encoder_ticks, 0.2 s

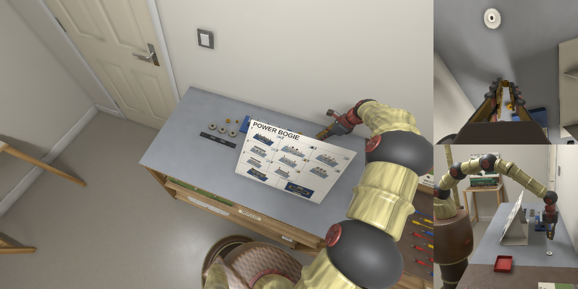R joints -9 52 17 56 13 55 86, 783 177 48, -2 19 -98, -99 -10 1, 14. Torso joints 252. Base. Camera 30 240 886, 36 33 -87, 68 -73 0
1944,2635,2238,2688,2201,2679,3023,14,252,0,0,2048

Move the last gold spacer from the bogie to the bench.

2009,2645,2256,2685,2415,2708,2852,5,252,0,0,2048
